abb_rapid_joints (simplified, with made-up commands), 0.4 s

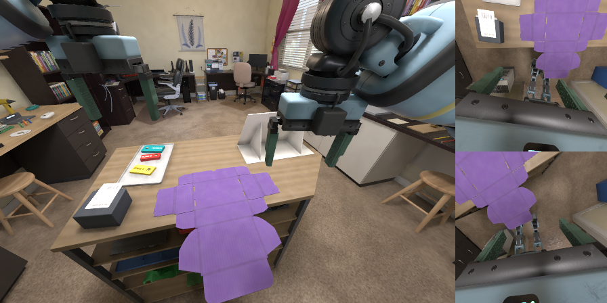R joints 124 31 -67 105 -70 115 -100, 408 -134 343, 0 0 -100, 0 -100 0, 110. L joints 142 37 -83 87 116 -115 58, 454 213 416, 0 0 -100, 0 -100 0, 110. Torso joints 454. Base. Head 1 35. Camera 170 3 526, 82 1 -57, 2 -100 0
T_ROB_R: MoveAbsJ [123.8,31.2,-66.8,104.7,-70.0,115.2,-99.7], v10, fine, tool0;
T_ROB_R: g_MoveTo 110.0;
T_ROB_L: MoveAbsJ [142.0,36.8,-83.4,87.3,115.9,-115.1,58.0], v10, fine, tool0;
T_ROB_L: g_MoveTo 110.0;
Set_torso [453.6];
Set_base [0.0,0.0,0.0];
Set_head [1.1,35.2];

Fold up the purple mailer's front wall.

T_ROB_R: MoveAbsJ [124.1,31.2,-66.7,105.1,-69.6,115.2,-99.1], v300, fine, tool0;
T_ROB_L: MoveAbsJ [142.2,37.2,-83.3,88.0,116.2,-115.1,58.3], v400, fine, tool0;
Set_base [87.5,-30.0,-5.5];
